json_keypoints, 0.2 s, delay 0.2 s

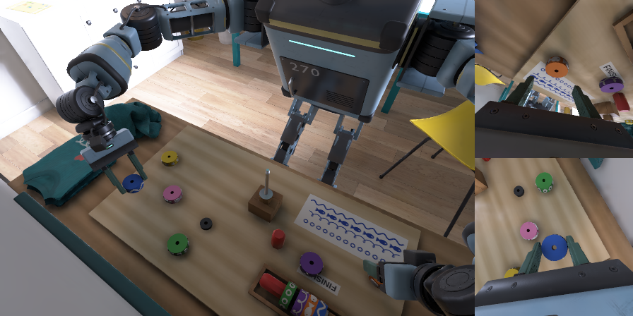R 649 -257 892, 12 47 -87, 97 -25 -1, 48. L 517 325 875, -44 -25 -86, 50 -87 0, 76. Base. Camera 818 192 1416, -53 -39 -75, -55 84 -4
{"right": {"points": [635.5, -313.8, 996.3, 616.2, -248.3, 891.9, 682.5, -265.4, 891.4]}, "left": {"points": [570.3, 354.8, 978.0, 541.3, 283.0, 874.5, 493.6, 366.4, 874.7]}, "base": [0.0, 0.0, 0.000]}

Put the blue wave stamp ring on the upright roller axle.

{"right": {"points": [597.1, -243.0, 1038.5, 582.1, -178.7, 934.2, 638.8, -193.3, 933.5]}, "left": {"points": [570.0, 355.0, 978.3, 541.1, 283.2, 874.8, 493.4, 366.5, 874.9]}, "base": [0.0, -0.2, 0.000]}
